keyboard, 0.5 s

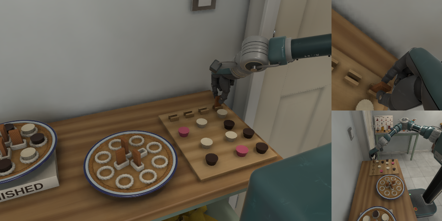R 171 471 776, -2 100 5, -38 -5 92, 6, tips 15 31 124, 16 59 126, 6 44 74, -10 40 66, -22 39 60. Base. Camera 528, 0 56 83, 100 0 0

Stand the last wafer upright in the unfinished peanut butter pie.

> d1 r2 x5 thumb 0 6 0 index 0 -2 0
